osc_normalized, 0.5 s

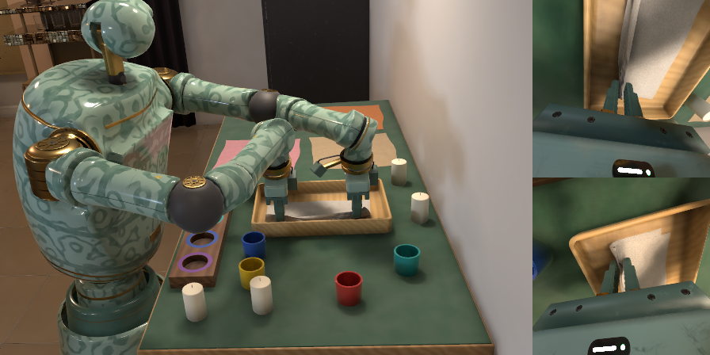R 482 12 833, -4 21 -98, -18 96 21, 11. L 653 45 836, -3 21 -98, -16 96 21, 11. Base. Camera 768 -1058 1467, -25 86 -44, 97 24 -8

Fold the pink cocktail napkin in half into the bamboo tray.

[0.006, -0.030, 0.030, -0.058, -0.004, 0.001, 0.49, 0.005, -0.030, 0.028, -0.051, -0.017, 0.001, 0.48, 0.000, 0.000, 0.000]
